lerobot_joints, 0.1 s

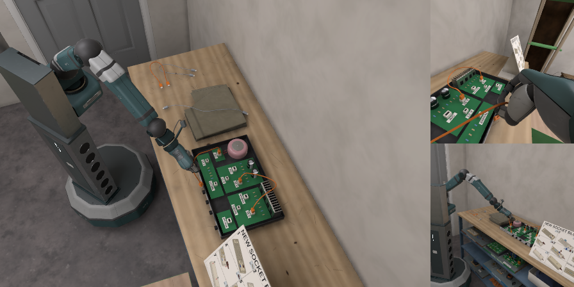R joints 95 43 90 -2 44, 27 -713 180, 39 -36 -85, -63 -78 5, 0, tips 18 41 107, 19 49 107, 7 45 63. Torso joints 649. Base. Camera -529 -1149 1410, 47 30 -83, 54 -84 0
{"j1.pos": 95.4, "j2.pos": 42.9, "j3.pos": 89.7, "j4.pos": -2.1, "j5.pos": 44.0, "grip.pos": 0, "thumb_x.pos": 18.2, "thumb_y.pos": 40.8, "thumb_z.pos": 106.5, "index_x.pos": 19.5, "index_y.pos": 49.2, "index_z.pos": 107.5, "middle_x.pos": 6.8, "middle_y.pos": 45.1, "middle_z.pos": 62.9, "t1.pos": 649.4, "forward.pos": 0.0, "left.pos": 0.0, "turn_left.pos": 0.0}

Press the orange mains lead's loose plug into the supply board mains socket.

{"j1.pos": 96.5, "j2.pos": 41.8, "j3.pos": 91.4, "j4.pos": -1.8, "j5.pos": 43.1, "grip.pos": 0, "thumb_x.pos": 21.2, "thumb_y.pos": 61.7, "thumb_z.pos": 91.5, "index_x.pos": 24.5, "index_y.pos": 31.1, "index_z.pos": 92.5, "middle_x.pos": 6.8, "middle_y.pos": 45.1, "middle_z.pos": 63.0, "t1.pos": 649.4, "forward.pos": 0.0, "left.pos": 0.0, "turn_left.pos": 0.0}
